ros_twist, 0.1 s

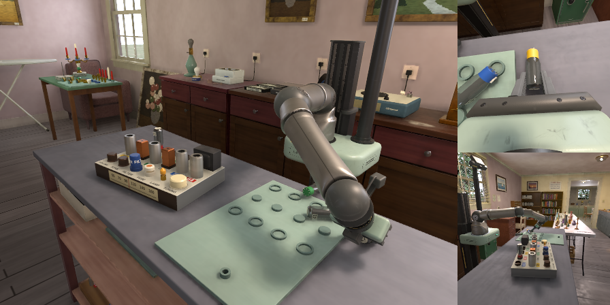R 460 385 18, -71 3 -70, 4 100 0, 29. Base. Camera 1120 555 460, -67 -65 -37, -70 71 2

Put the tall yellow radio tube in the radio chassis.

twist: {linear: {x: 0.006, y: -0.035, z: 0.150}, angular: {x: -0.04, y: -0.09, z: 0.01}}
gripper: {position: 0.000}
cmd_vel: {linear: {x: 0.000, y: 0.000}, angular: {z: 0.00}}
